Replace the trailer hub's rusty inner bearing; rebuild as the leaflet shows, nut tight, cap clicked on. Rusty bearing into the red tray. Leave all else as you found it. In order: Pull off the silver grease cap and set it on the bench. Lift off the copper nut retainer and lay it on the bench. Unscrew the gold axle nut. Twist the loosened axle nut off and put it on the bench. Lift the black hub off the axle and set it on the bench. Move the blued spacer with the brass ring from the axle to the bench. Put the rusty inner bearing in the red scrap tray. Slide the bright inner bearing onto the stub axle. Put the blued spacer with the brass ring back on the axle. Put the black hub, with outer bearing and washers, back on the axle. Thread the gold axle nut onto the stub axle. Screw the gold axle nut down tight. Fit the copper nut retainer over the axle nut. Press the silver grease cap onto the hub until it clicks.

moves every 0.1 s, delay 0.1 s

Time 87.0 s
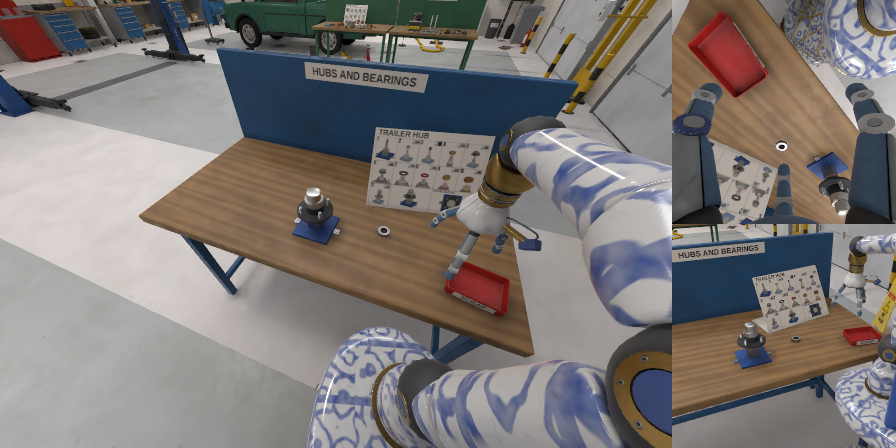C548 R571603326500600500400500507142t500418647i571541647m429541647e546531249

hold
R500498500
R500492500e500492500
R500484500e500483500
R500478500e500478500
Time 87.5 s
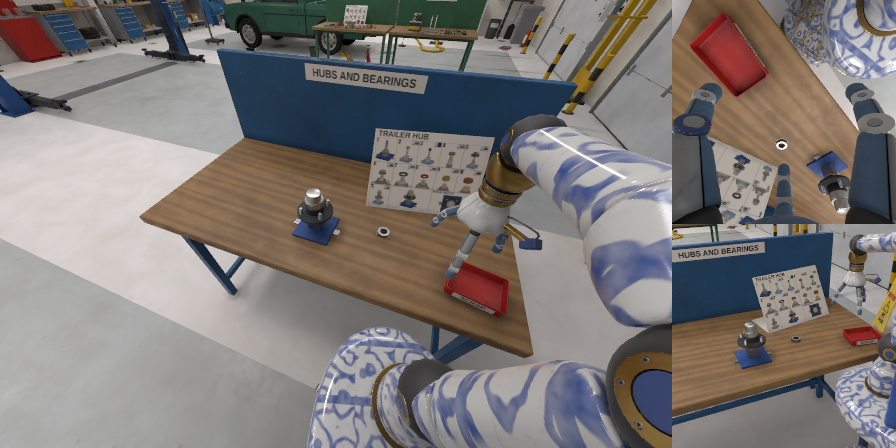C548 R571603326500600500400500507142t500418647i571541647m429541647e546532249

R500474500e500478499
R500474500e500479499
R500477500e500479500
R500479500e500479500
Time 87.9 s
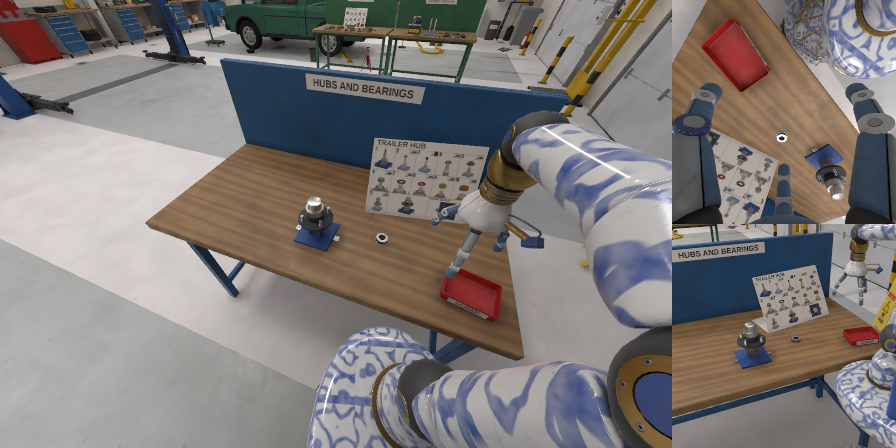C548 R571602326500600500400500507142t500418647i571541647m429541647e546532249

R500479500e500479500
R500479500e500479500
R500480500e500479500
R500480500e500479501
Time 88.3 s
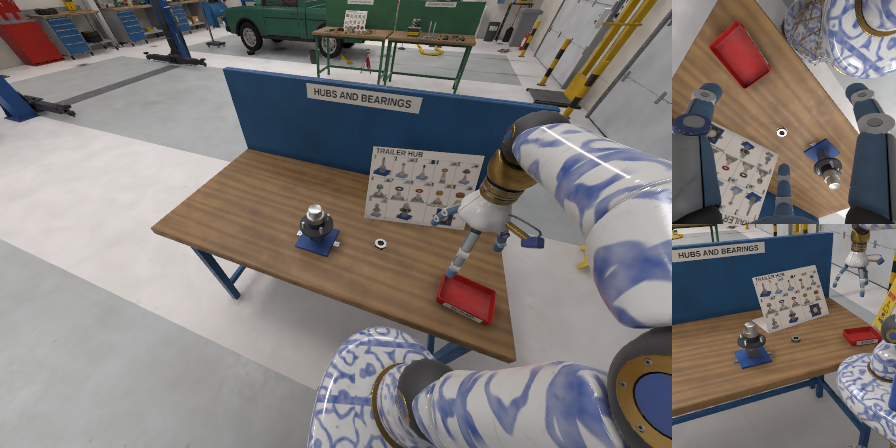C548 R571602326500600500400500507142t500418647i571541647m429541647e546532249

R500484500e500479501
R500491500e500485501
hold
hold
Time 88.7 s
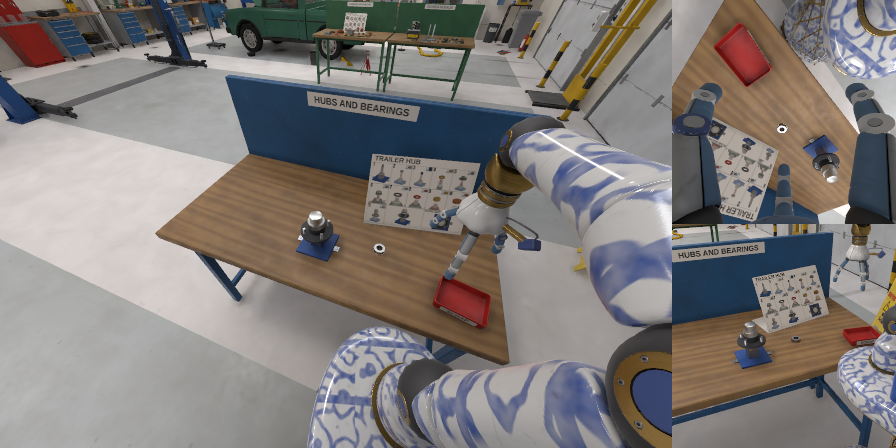C548 R571604326500600500400500507142t500418647i571541647m429541647e546532249

hold
hold
hold
B501504499
B504514498
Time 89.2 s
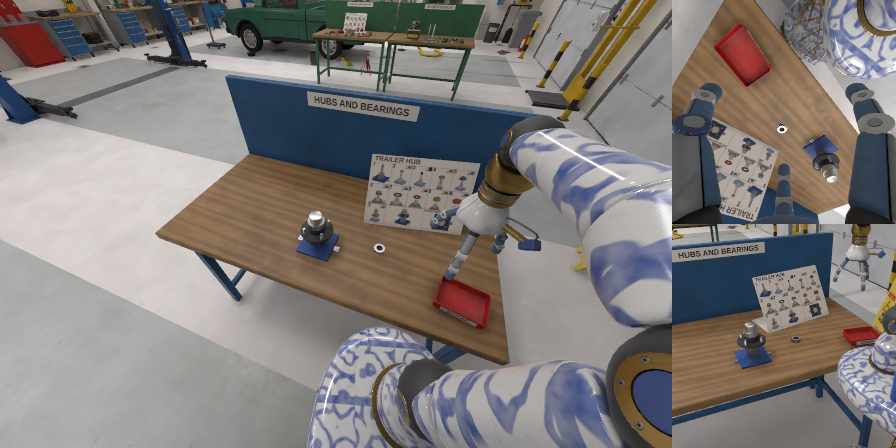C548 R571604326500600500400500507142t500418647i571541647m429541647e546531249

R499500501 B509527497
B513539495
B515547494
B516552493
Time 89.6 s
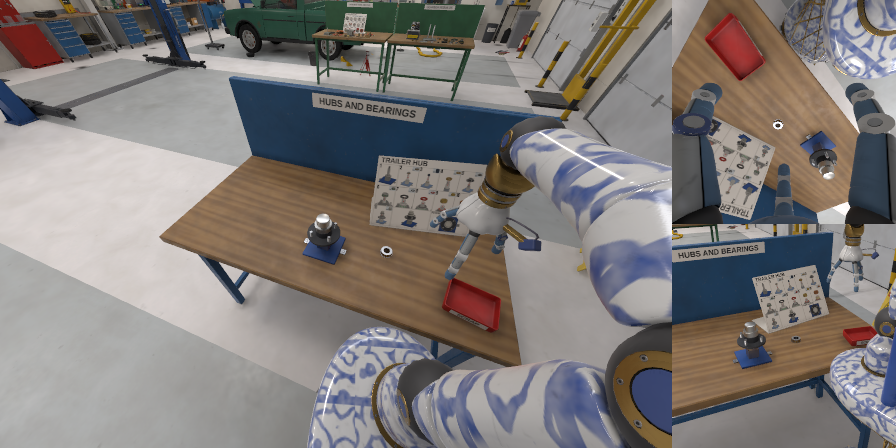C548 R571604326500600500400500507142t500418647i571541647m429541647e546531249

B516552493
B516549494
B513541495
B509530496
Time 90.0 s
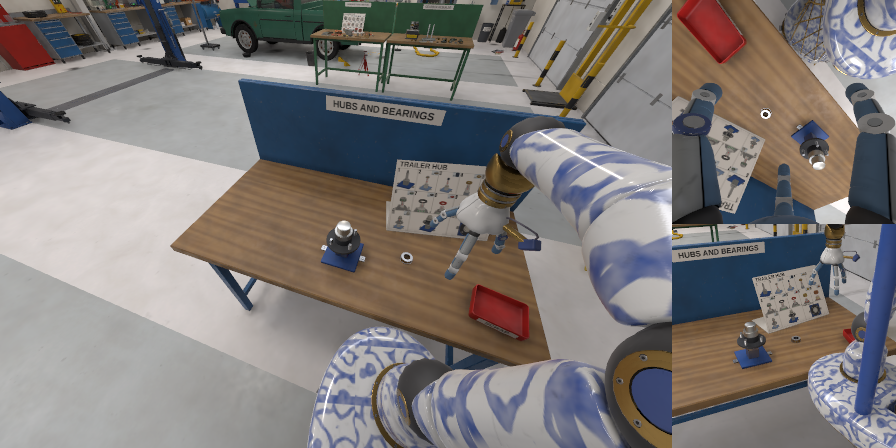C548 R571604326500600500400500507142t500418647i571541647m429541647e544531250

B505516498
hold
hold
hold
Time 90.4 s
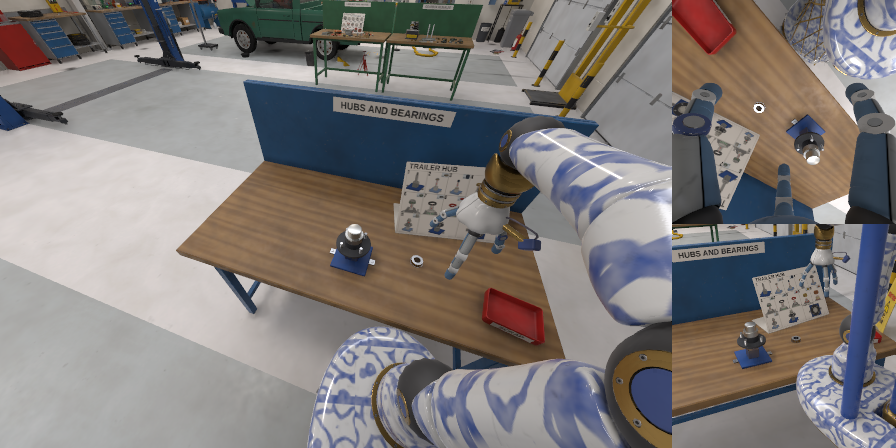C548 R571603326500600500400500507142t500418647i571541647m429541647e547531249

hold
hold
R500500501
R494502505500504500500t500506500i495497500m505497500
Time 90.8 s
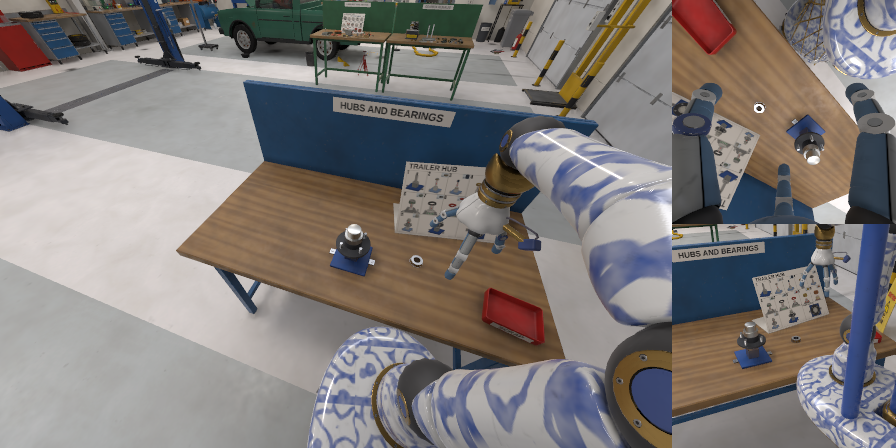C548 R571604326500600500400500507142t500418647i571541647m429541647e546531249

R486505512500509500500t500512500i490494500m510494500
R476510521500520500500i490494500m510494500
R467513529500530500500t500509499i491495499m509495499
R460516535500539500500t500506500i491495500m509495500
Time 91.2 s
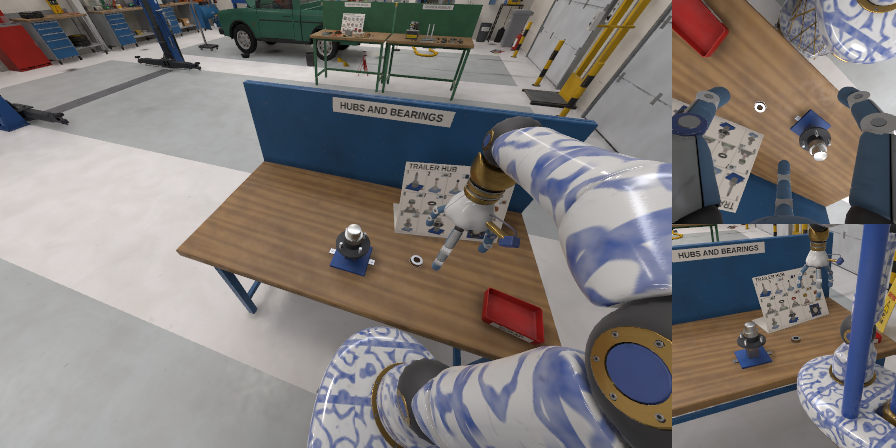C548 R567605330500600500401500517131t500427647i564537647m436537647e545531254

R455518540501544500500t500506500i490495500m510495500
R453518542501546501500t500506500i490494500m510494500
R452518541501546501500t500507500i490494500m510494500
R452519541501546501500t500507500i490494500m510494500
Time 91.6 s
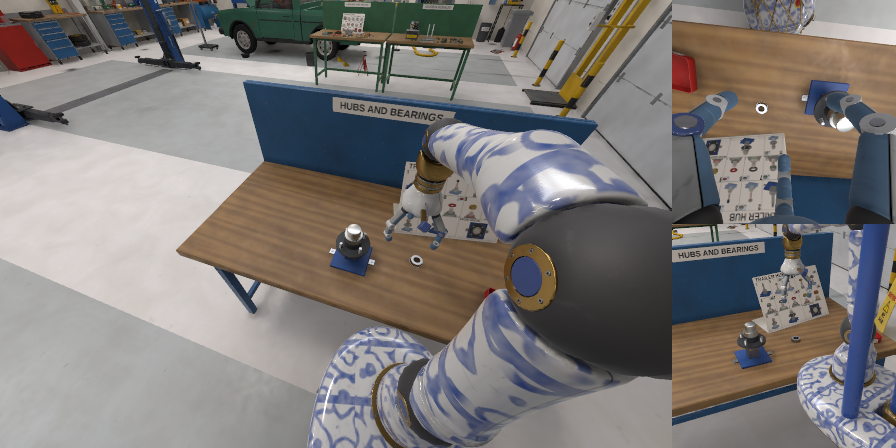C548 R547613347501600499434501575106t500436647i551530647m449530647e540531269

R452519541501546500500t500508500i490494500m510494500
R454521540501545500500t500508500i490494500m510494500
R458523537501542501500t500509500i490494500m510494500
R464526531502535501500t500509500i495498500m504497500
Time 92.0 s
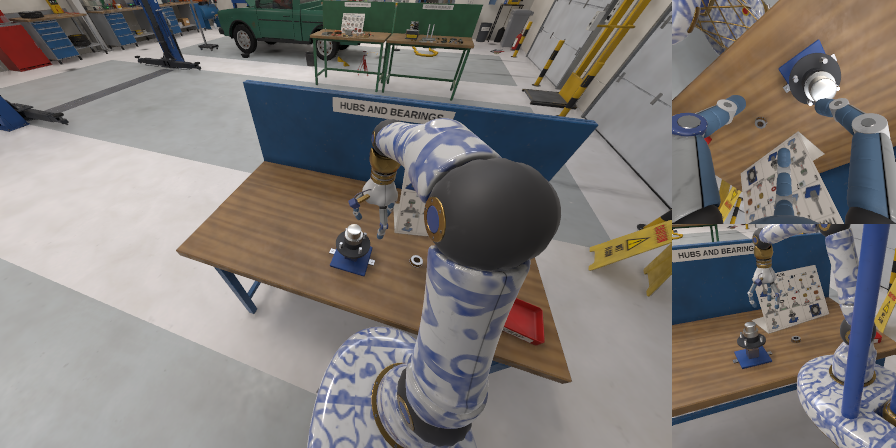C548 R527622365501600499496501600082t500445647i540523647m460523647e531536288

R471528525502527501500t500509500i496498500m504498500e477517526
R482526516501515501500t500511500e483513518
R492521507t500510498i485491496m515491496
R499513502t500501500i499499500m501499500
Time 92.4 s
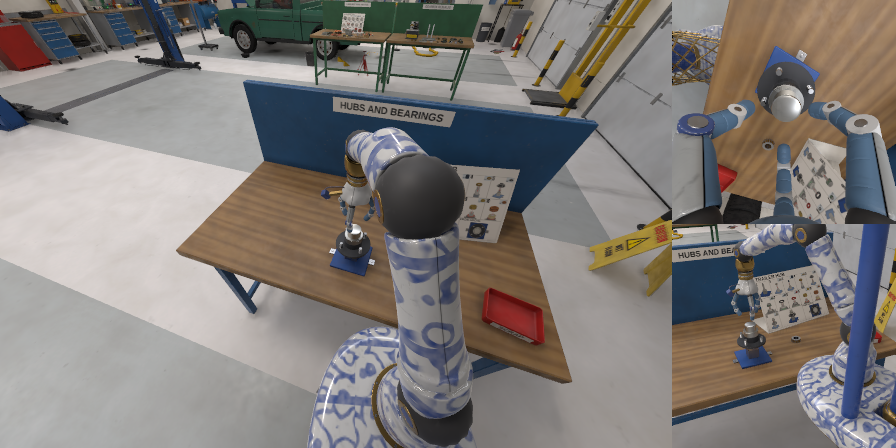C548 R515632375500600499534501594067t500455647i534520647m465520647e522543300

R500508500t500502500i499499500m501499500
Ri506504501m494504501
R500501500
hold
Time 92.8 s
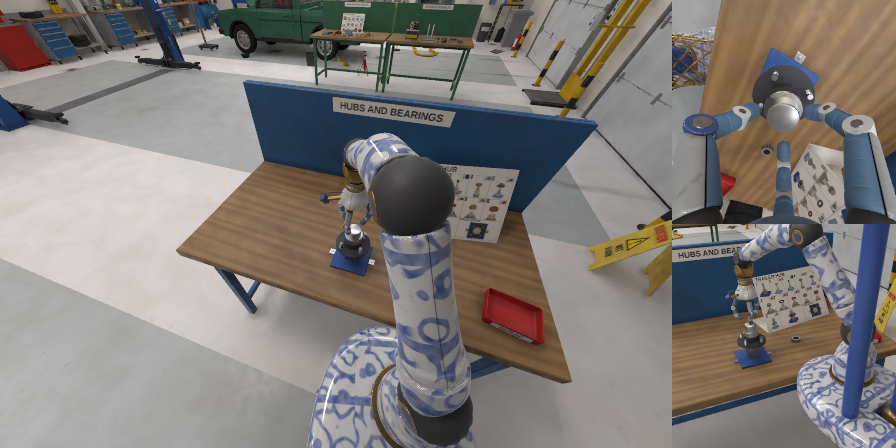C548 R514637376500600499536501593057t500461646i530517646m469517646e521544301

hold
hold
R504505500501500499500
R507510500
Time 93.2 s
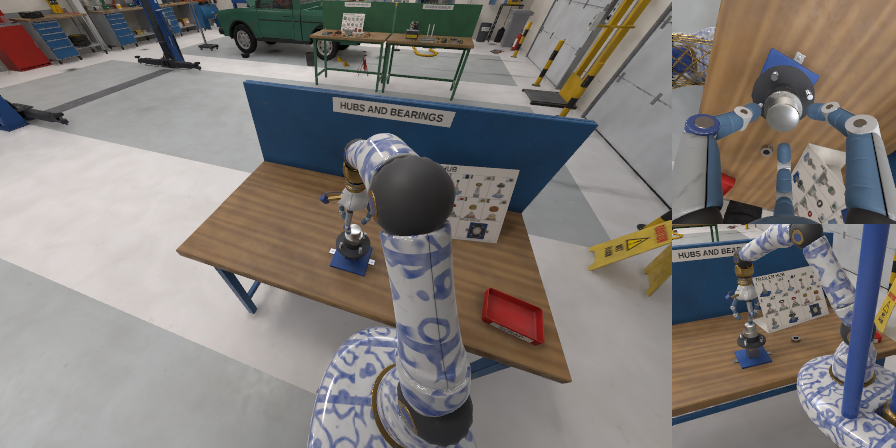C548 R514638376500600500535500594060t500462646i533519646m467519646e521544301

R506516500
R503519500
R501516500
R501511500
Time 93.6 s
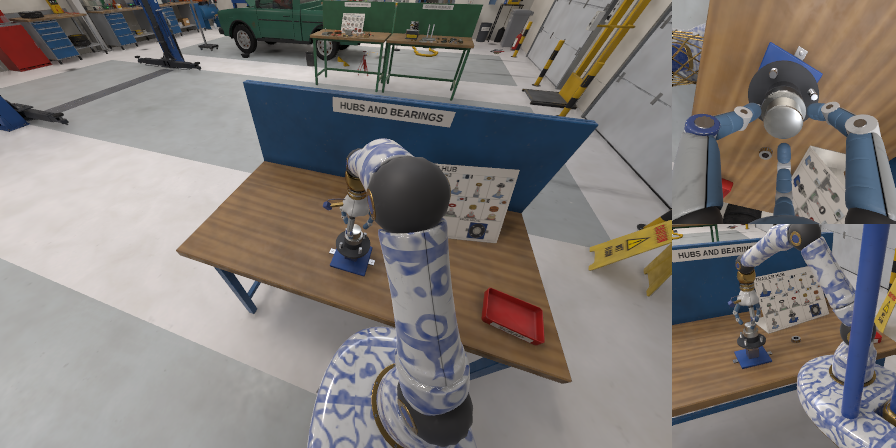C548 R516645376501600500535500594060t500462646i533519646m467519646e521545303

R501506500
R500503500
hold
hold
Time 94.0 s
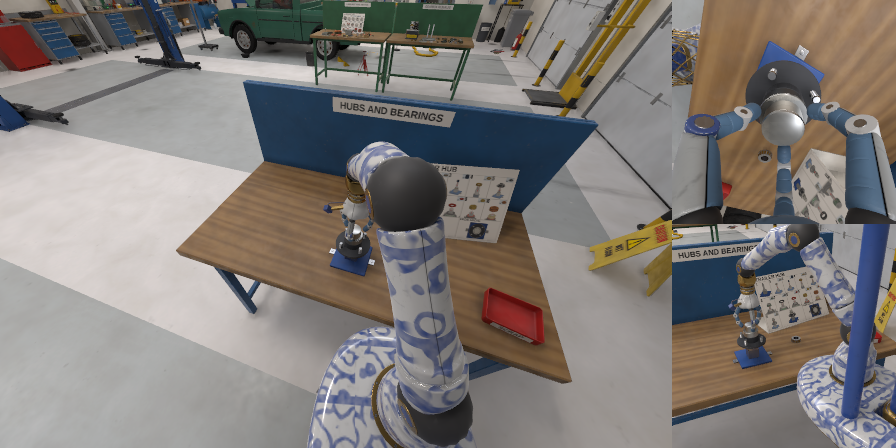C548 R516647376501600500535499594060t500462646i533519646m467519646e521546304

R500500500
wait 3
Rt500505500i496497500m504497500
Rt500511500i491494500m509495500
Rt500512500i490494500m510494500
Rt500504499i494497499m506497499
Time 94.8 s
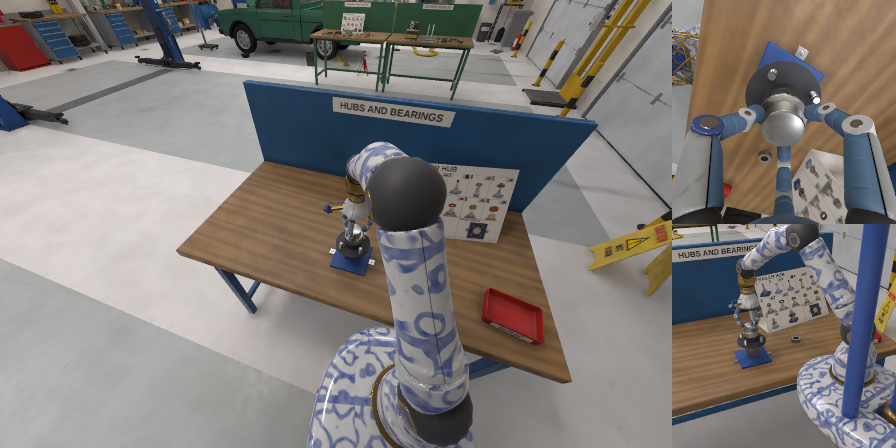C548 R516647376501600500535499594048t500468647i528516646m472516646e521546304

Rt500517493i480488490m521488490
Rt500531483i463479474m537478474
R500500500t500540475i456475462m544474462
Ri457475464
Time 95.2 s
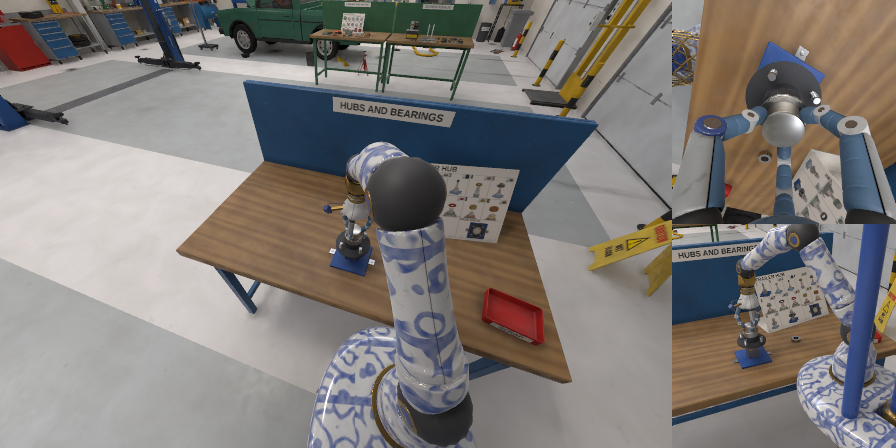C548 R516647376501600500535500594042t500470646i524514645m475515646e521546304

Rt500538477i458475465m543474464
R501498500
R500496500t500537478
R500494500
R500493499
R500494500
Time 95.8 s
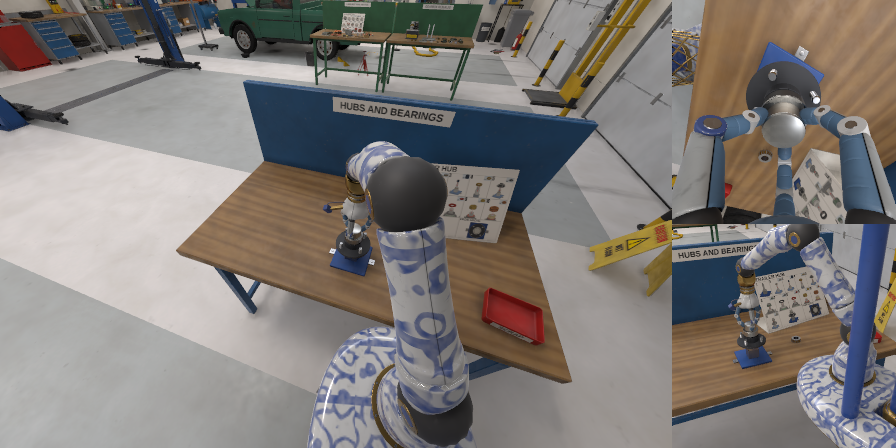C548 R516646376501600500535499593041t500472645i524515645m475515645e521546304

R500490500
R501483500
R500474499
R500465499
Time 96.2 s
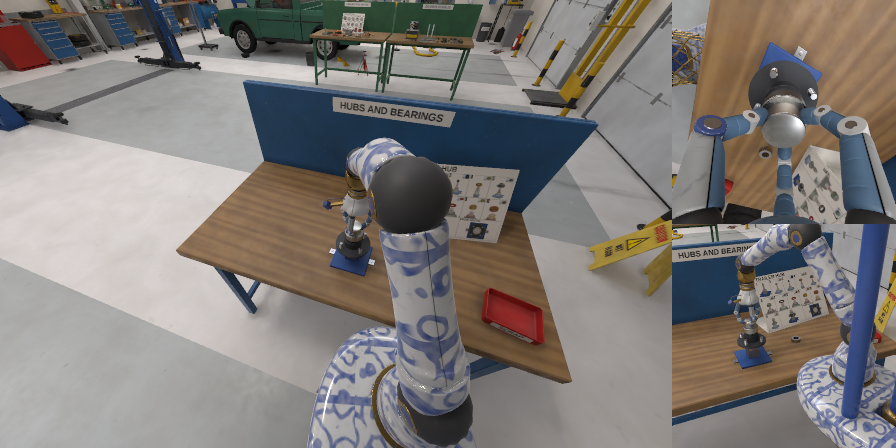C548 R516643376500600501535499594041t500472645i524515645m475515645e522545302

R494466501
R486476503
R473489506
R460499508
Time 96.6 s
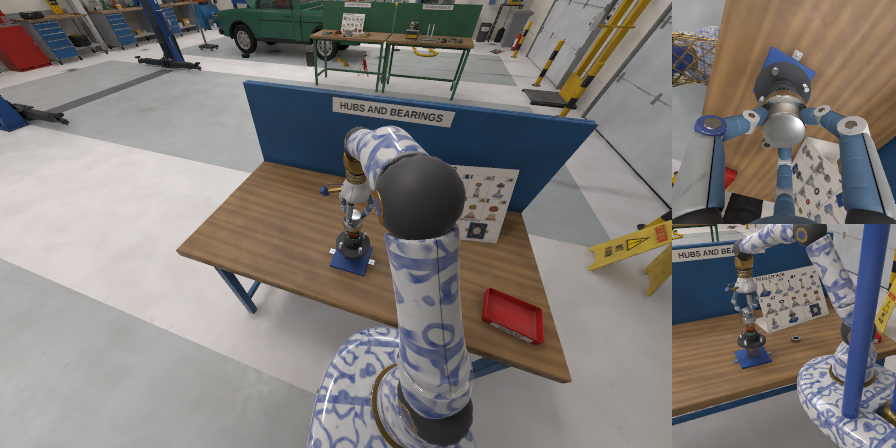C548 R513629377500600501535499594041t500472645i524515645m475515645e522542299

R451507510
R447513511
R450521510500500501500i459474465m542472463
R454528509
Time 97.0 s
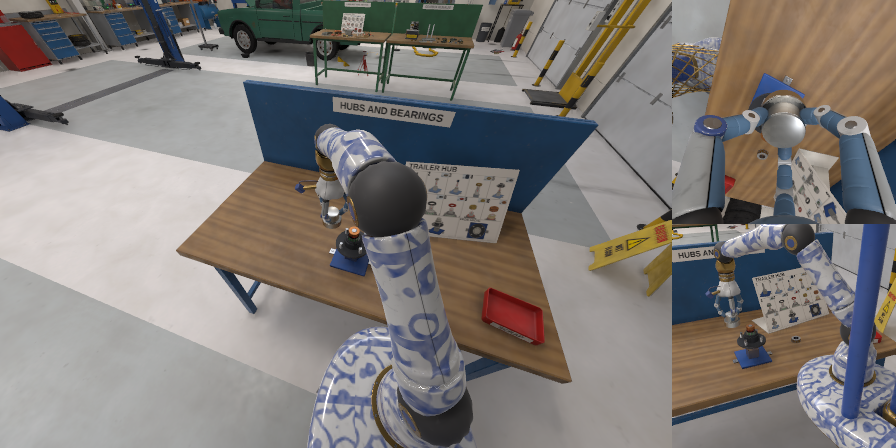C548 R494631381501600500535500594041t500472645i524515645m475515645e514548304

R459536508
R466544507
R474549506
R481552504
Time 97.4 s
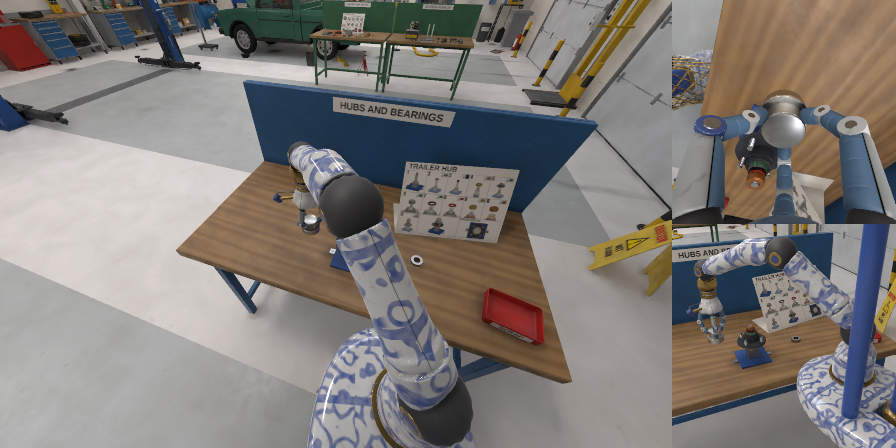C548 R476646384501600499535500593041t500471645i524514645m475515645e504559312

R487553503
R493552502
R497544501
R500533500
